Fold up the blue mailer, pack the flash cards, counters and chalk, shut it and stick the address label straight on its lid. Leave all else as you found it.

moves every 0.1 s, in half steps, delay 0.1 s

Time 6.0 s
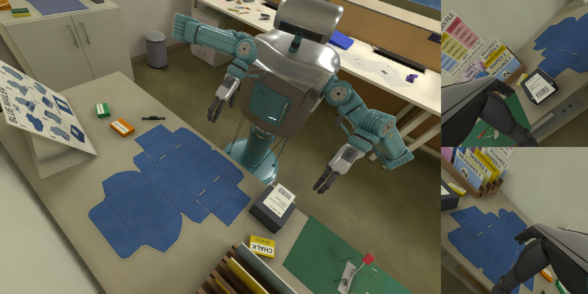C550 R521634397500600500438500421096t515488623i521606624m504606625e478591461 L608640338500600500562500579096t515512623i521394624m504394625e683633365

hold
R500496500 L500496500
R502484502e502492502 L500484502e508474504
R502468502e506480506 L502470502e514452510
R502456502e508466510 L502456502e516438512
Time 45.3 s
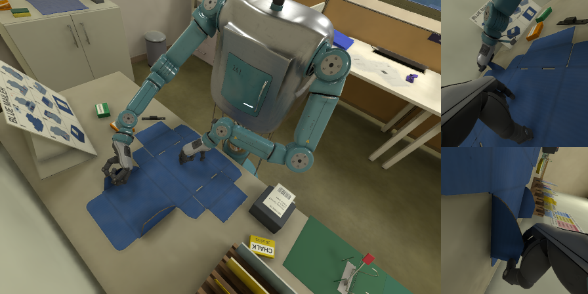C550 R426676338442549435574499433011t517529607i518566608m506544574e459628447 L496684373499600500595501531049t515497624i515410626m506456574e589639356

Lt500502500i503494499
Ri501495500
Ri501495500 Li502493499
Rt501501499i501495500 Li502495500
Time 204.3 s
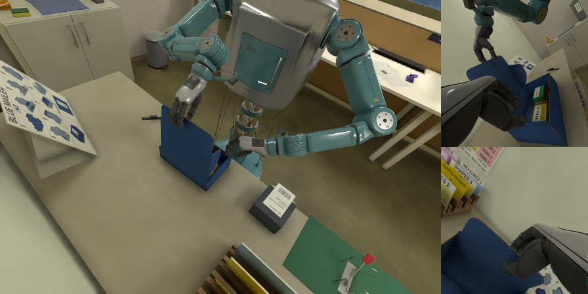C550 R488618364487598482443478421024t515528624i521566625m504567625e469600449 L534653363456589513589545493017t515472625i521439625m505440625e643606372

L516506484496536518500t500494500i500505500m500505500
L510512482496534518500t500494500i500506500m500505500
L500520482496532516500t500494500i500506500m500505500
L484530484496524510500t500494500m500504500
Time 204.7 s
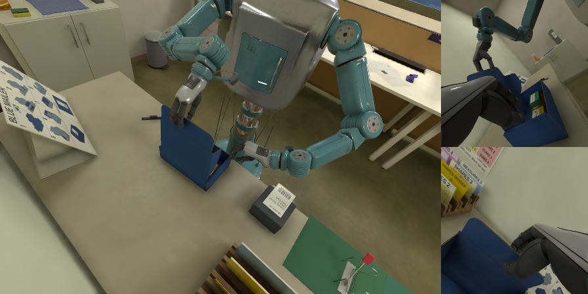C550 R488618364487598482443478421024t515528624i521566625m504567625e469600449 L537654360449583523578556472005t515465625i521445626m505446625e638613375

L466540491t500494500
L458546495t500495498i500504498m500502499
L462546497498500500500t502483493i499512495m500506497
L472540499t502480492i499514494m500507497
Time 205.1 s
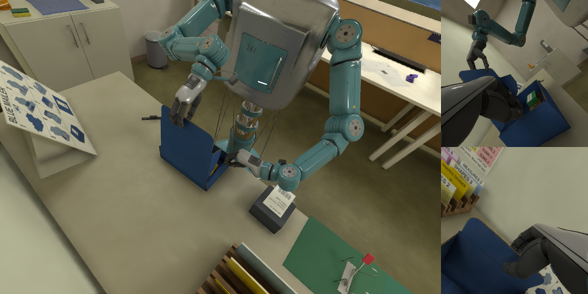C550 R488618364487598482443478421024t515528624i521566625m504567625e469600449 L531662358448581528572559463000t515460625i521449626m505449625e624617375

L484534502t502487495i499509496m500504498
L492524502t501496499i499504499m500500501
Li497506498m500501500
Lt501496499
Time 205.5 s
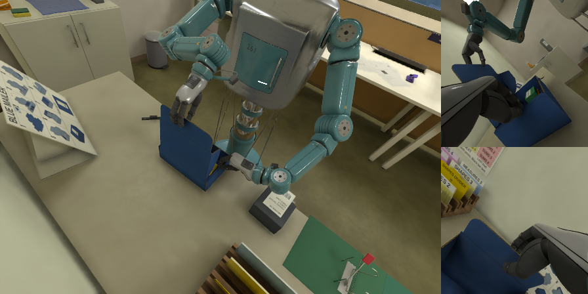C550 R489618364487598482443478421024t515528624i521566625m504567625e469600449 L527667358447580527571560462000t515457624i522450625m504451624e618619376

Lm500502500
hold
Lt501494498
hold
R496500494
hold
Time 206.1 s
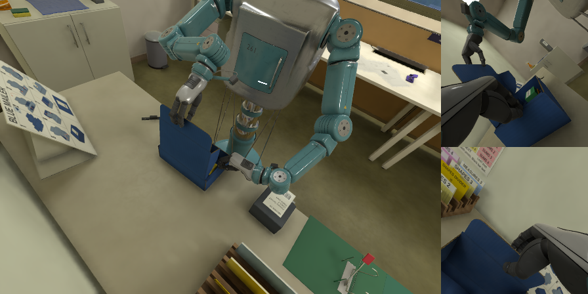C550 R488618364487598482443478421024t515528624i521566625m504567625e469600449 L527667358446580527570560462000t514458624i521450626m504451624e618619376

hold
hold
Rt500504500i500495500m500495500
hold
Ri500494500m500495500
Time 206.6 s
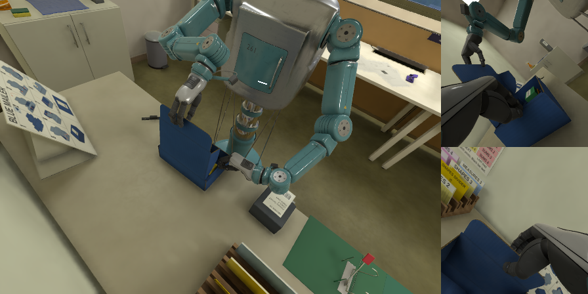C550 R488618364487598482443478421022t515528624i521565626m504566625e469600449 L527667358446580527570560462000t514458624i521450626m504451624e618619376

Rt500503500i500494500m500495500
Rt500503500i500494500m500495500
Ri500494500m500495500
Rt500503501i500494500m500495500
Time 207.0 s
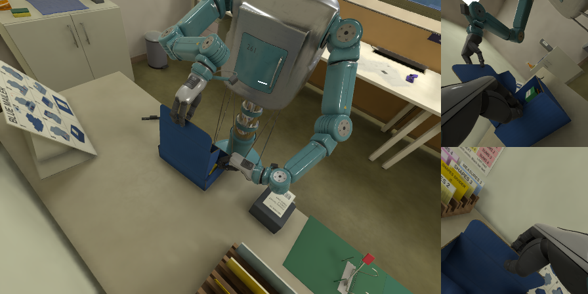C550 R488618364487598482443478421011t515532624i521558626m504559625e469600449 L527667358446580527570560462000t514458624i521450626m504451624e618619376

Rt500504501i500494500m500495500
Rt500504500m500494500
Rt500506499
Rt500503499i500496499m500499500
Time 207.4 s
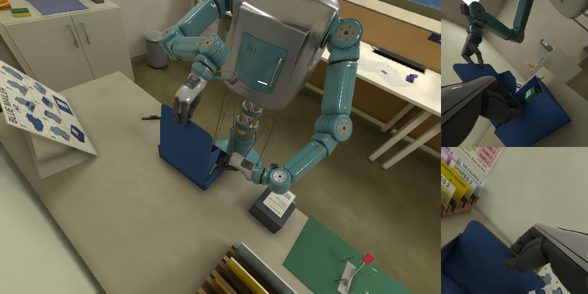C550 R488618364487598482443478421002t515536625i522552626m504553626e469600449 L527667358446580527571560462000t514458624i521450626m504451624e618619376

Rt501517494i498487495m500496497
R496504500494500504500t503531486i497478490m501491494
R494504502486502510500t505540478i496472485m501487492
R494504506478502516500i497473485
